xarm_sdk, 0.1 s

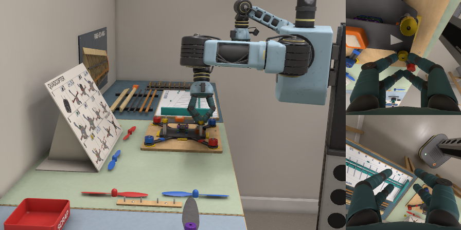R 326 -424 254, 0 0 -100, -70 71 0, 42, tips 19 -29 131, 19 29 131, -19 29 131, -19 -29 131. L 375 30 89, -13 34 -93, -93 -36 0, 16, tips 20 15 130, 19 -17 131, -19 -5 128, -19 6 128. Base. Camera 9 1534 509, 29 -92 -26, -95 -31 2
right.set_servo_cartesian([325.8, -423.6, 254.0, -179.9, 0.1, -135.4])
right.set_gripper_position(319)
right.move_thumb(18.6, -29.2, 130.6)
right.move_index(18.6, 29.0, 131.4)
right.move_middle(-18.6, 29.0, 131.4)
right.move_ring(-18.6, -28.9, 131.4)
left.set_servo_cartesian([375.1, 30.3, 89.0, 179.9, 21.1, -69.1])
left.set_gripper_position(120)
left.move_thumb(20.4, 15.2, 130.3)
left.move_index(18.6, -16.8, 131.0)
left.move_middle(-18.6, -5.4, 127.7)
left.move_ring(-18.6, 5.6, 127.6)
base.move(0.0, 0.0, 0.0)

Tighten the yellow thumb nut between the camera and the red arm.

right.set_servo_cartesian([325.6, -423.7, 254.0, -179.9, 0.1, -135.4])
right.move_thumb(18.6, -29.9, 131.2)
right.move_index(18.6, 29.3, 131.4)
right.move_middle(-18.6, 29.3, 131.4)
right.move_ring(-18.6, -29.3, 131.4)
left.set_servo_cartesian([375.3, 29.6, 93.5, 180.0, 21.0, -69.4])
left.set_gripper_position(162)
left.move_thumb(20.4, 19.2, 130.3)
left.move_index(18.6, -20.8, 131.0)
left.move_middle(-18.6, -9.4, 127.7)
left.move_ring(-18.6, 9.6, 127.6)
base.move(-0.1, 0.0, 0.0)
